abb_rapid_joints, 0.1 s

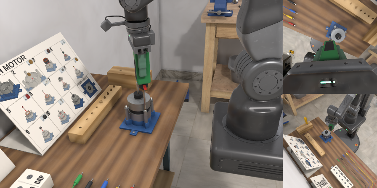R joints -11 12 108 0 61 164, 395 -3 236, 0 0 -100, 45 -89 1, 42. Torso joints 487. Camera 178 674 579, 27 -81 -52, -96 -27 -7
MoveAbsJ [-10.9,11.7,107.7,-0.3,60.6,164.1], vmax, fine, tool0;
g_MoveTo 41.8;
Set_torso [487.4];

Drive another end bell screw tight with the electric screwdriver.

MoveAbsJ [-10.9,10.7,106.7,-0.3,62.5,162.9], vmax, fine, tool0;
g_MoveTo 31.6;
